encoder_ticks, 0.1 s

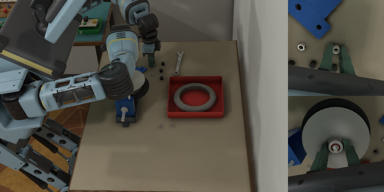R joints 133 1 -95 102 -79 83 -79, 377 79 119, 0 0 -100, 1 100 0, 33. L joints 112 64 -91 118 -99 83 -132, 449 308 14, 0 0 -100, 12 99 0, 14. Torso joints 342. Base. Camera 679 -1379 1322, -12 74 -66, 99 9 -9
3560,2059,972,3210,1144,2996,1148,33,3318,2775,1012,3385,926,2992,541,14,342,0,0,2048

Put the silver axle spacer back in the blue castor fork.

3557,2059,969,3207,1141,2994,1146,0,3317,2774,1012,3384,926,2991,540,0,342,0,0,2048
